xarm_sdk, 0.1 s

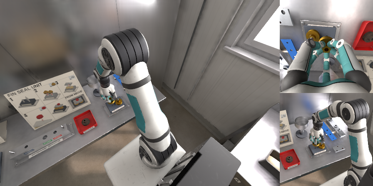R 539 -12 140, 0 0 -100, 82 57 0, 19, tips 0 -18 146, 17 -5 146, 10 14 146, -10 14 146, -15 -5 146. Camera 1 139 830, 49 -40 -77, -63 -78 0
arm.set_servo_cartesian([538.7, -12.5, 140.2, 180.0, 0.3, 125.0])
arm.set_gripper_position(100)
arm.move_thumb(0.0, -17.7, 146.1)
arm.move_index(16.6, -5.4, 146.1)
arm.move_middle(9.7, 14.3, 146.3)
arm.move_ring(-9.5, 14.0, 146.1)
arm.move_little(-15.3, -5.1, 146.2)

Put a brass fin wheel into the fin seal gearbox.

arm.set_servo_cartesian([538.8, -12.3, 136.8, 180.0, 0.0, 125.1])
arm.set_gripper_position(20)
arm.move_thumb(0.0, 4.0, 132.3)
arm.move_index(-13.5, 5.4, 123.1)
arm.move_middle(-7.1, -12.7, 123.5)
arm.move_ring(5.8, -12.8, 124.1)
arm.move_little(13.5, 5.6, 123.5)
